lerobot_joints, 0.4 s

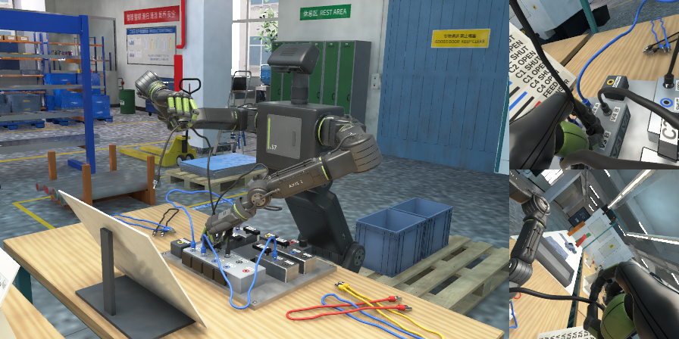R joints 92 13 -59 57 122 -63 -58, 576 76 430, 18 55 -82, -12 84 54, 0, tips 18 35 107, 22 52 109, 6 45 63, -10 43 56, -22 42 51. L joints 91 46 -117 100 95 -22 7, 487 110 79, -11 -21 -97, -72 69 -7, 0, tips 17 -42 123, 23 -50 123, 7 -64 125, -10 -43 56, -22 -42 51. Torso joints 452. Base. Camera 1316 1103 612, -68 -70 -23, -72 69 3
{"right_j1.pos": 91.9, "right_j2.pos": 13.3, "right_j3.pos": -59.3, "right_j4.pos": 57.2, "right_j5.pos": 121.7, "right_j6.pos": -63.4, "right_j7.pos": -58.2, "right_grip.pos": 0, "right_thumb_x.pos": 18.2, "right_thumb_y.pos": 35.3, "right_thumb_z.pos": 106.9, "right_index_x.pos": 21.9, "right_index_y.pos": 51.9, "right_index_z.pos": 108.6, "right_middle_x.pos": 6.3, "right_middle_y.pos": 45.0, "right_middle_z.pos": 62.5, "right_ring_x.pos": -10.4, "right_ring_y.pos": 42.7, "right_ring_z.pos": 55.8, "right_little_x.pos": -22.1, "right_little_y.pos": 42.1, "right_little_z.pos": 50.9, "left_j1.pos": 91.2, "left_j2.pos": 46.4, "left_j3.pos": -116.6, "left_j4.pos": 100.0, "left_j5.pos": 95.5, "left_j6.pos": -22.2, "left_j7.pos": 7.3, "left_grip.pos": 0, "left_thumb_x.pos": 16.6, "left_thumb_y.pos": -42.2, "left_thumb_z.pos": 122.7, "left_index_x.pos": 22.5, "left_index_y.pos": -50.2, "left_index_z.pos": 123.1, "left_middle_x.pos": 6.8, "left_middle_y.pos": -63.5, "left_middle_z.pos": 125.3, "left_ring_x.pos": -10.4, "left_ring_y.pos": -42.9, "left_ring_z.pos": 55.9, "left_little_x.pos": -21.8, "left_little_y.pos": -42.0, "left_little_z.pos": 51.0, "t1.pos": 452.0, "forward.pos": 0.0, "left.pos": 0.0, "turn_left.pos": 0.0}

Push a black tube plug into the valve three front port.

{"right_j1.pos": 91.9, "right_j2.pos": 13.3, "right_j3.pos": -59.3, "right_j4.pos": 57.4, "right_j5.pos": 121.7, "right_j6.pos": -63.4, "right_j7.pos": -58.0, "right_grip.pos": 0, "right_thumb_x.pos": 18.4, "right_thumb_y.pos": 43.1, "right_thumb_z.pos": 103.2, "right_index_x.pos": 20.8, "right_index_y.pos": 44.3, "right_index_z.pos": 103.9, "right_middle_x.pos": 6.3, "right_middle_y.pos": 44.8, "right_middle_z.pos": 62.7, "right_ring_x.pos": -10.1, "right_ring_y.pos": 42.3, "right_ring_z.pos": 56.0, "right_little_x.pos": -21.4, "right_little_y.pos": 41.3, "right_little_z.pos": 51.2, "left_j1.pos": 91.3, "left_j2.pos": 46.7, "left_j3.pos": -116.6, "left_j4.pos": 100.1, "left_j5.pos": 95.7, "left_j6.pos": -22.9, "left_j7.pos": 7.1, "left_grip.pos": 0, "left_thumb_x.pos": 17.9, "left_thumb_y.pos": -64.3, "left_thumb_z.pos": 112.2, "left_index_x.pos": 20.7, "left_index_y.pos": -42.1, "left_index_z.pos": 119.4, "left_middle_x.pos": 5.9, "left_middle_y.pos": -49.8, "left_middle_z.pos": 119.8, "left_ring_x.pos": -10.1, "left_ring_y.pos": -42.4, "left_ring_z.pos": 56.0, "left_little_x.pos": -21.4, "left_little_y.pos": -41.6, "left_little_z.pos": 51.2, "t1.pos": 451.9, "forward.pos": 0.1, "left.pos": -0.2, "turn_left.pos": 0.0}
